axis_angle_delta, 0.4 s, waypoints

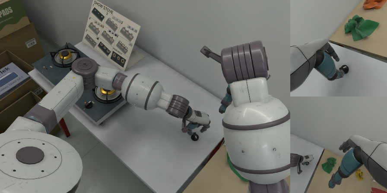R 718 -172 581, 0 0 -100, 100 0 0, 119, tips 21 -14 152, 30 130 154, 6 130 155. L 820 -17 68, 1 -1 -100, -91 41 -1, 22, tips 21 -28 153, 22 -88 155, 8 -54 92. Base. Camera 188 -366 1183, 40 48 -78, 77 -63 1

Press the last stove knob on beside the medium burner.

right position: -0.1 0.1 0.1; rotation: -0.02 -0.99 0.17 0.1; thumb: 0.0 0.0 0.0; index: 0.0 0.0 0.0
left position: 0.2 -0.1 -1.3; rotation: -0.10 -0.63 0.77 0.7; thumb: 0.1 0.0 0.0; index: 0.0 0.1 0.0; middle: 0.0 0.0 0.0
base: 0.0 0.0 0.0
